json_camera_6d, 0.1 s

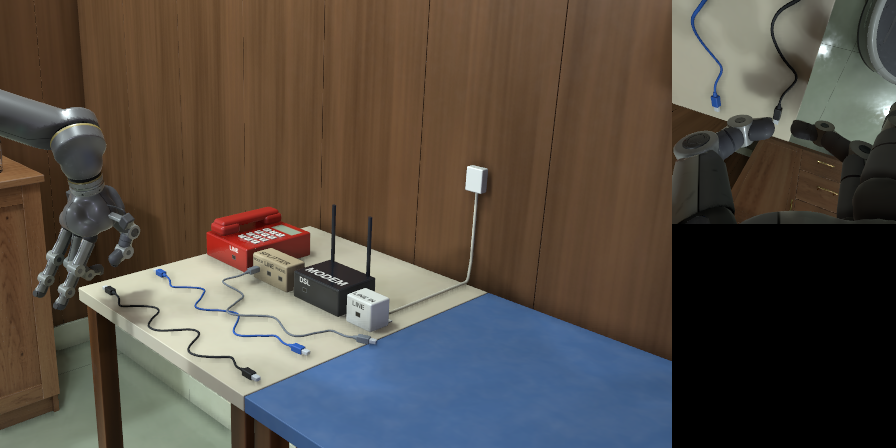R -435 85 1492, 3 84 54, -61 45 -66, 17, tips 0 -23 157, 30 124 158, 0 18 158, -30 124 158. Base. Camera 1409, 3 -95 -31
{"arm": {"position": [-0.435, 0.085, 1.492], "rotation": [0.794, 0.306, -0.526, -0.607, 0.446, -0.657], "gripper": 0.017, "thumb": [0.000, -0.023, 0.157], "index": [0.030, 0.124, 0.158], "middle": [0.000, 0.018, 0.158], "ring": [-0.030, 0.124, 0.158]}, "base": [0.000, 0.000, 0.000]}

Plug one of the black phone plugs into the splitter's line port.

{"arm": {"position": [-0.433, 0.094, 1.502], "rotation": [0.790, 0.281, -0.546, -0.613, 0.332, -0.717], "gripper": 0.008, "thumb": [0.000, -0.018, 0.155], "index": [0.030, 0.122, 0.160], "middle": [0.000, 0.010, 0.155], "ring": [-0.030, 0.122, 0.160]}, "base": [0.000, 0.000, 0.000]}
